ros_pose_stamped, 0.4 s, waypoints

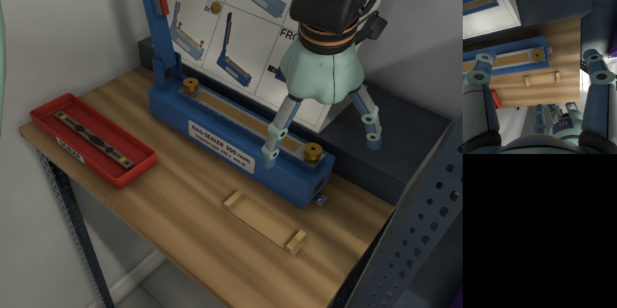R 485 -144 166, 21 -6 -98, -89 -43 -16, 142, tips 0 -82 147, 71 41 147, -71 41 147. Base. Camera 48 -141 517, 70 17 -70, 28 -96 4
pose: {position: {x: 0.4849, y: -0.1438, z: 0.1665}, orientation: {x: -0.840, y: 0.532, z: -0.103, w: 0.032}}
gripper: {position: 0.1421}
thumb: {thumb_x: 0.0000, thumb_y: -0.0822, thumb_z: 0.1469}
index: {index_x: 0.0706, index_y: 0.0408, index_z: 0.1469}
middle: {middle_x: -0.0710, middle_y: 0.0410, middle_z: 0.1468}
base: {forward: 0.0000, left: 0.0000, turn_left: 0.000}

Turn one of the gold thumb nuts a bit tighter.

pose: {position: {x: 0.4413, y: -0.1324, z: 0.2162}, orientation: {x: -0.819, y: 0.518, z: -0.237, w: 0.076}}
thumb: {thumb_x: 0.0000, thumb_y: -0.0826, thumb_z: 0.1465}
index: {index_x: 0.0713, index_y: 0.0411, index_z: 0.1471}
middle: {middle_x: -0.0710, middle_y: 0.0409, middle_z: 0.1469}
base: {forward: 0.0000, left: 0.0001, turn_left: 0.000}
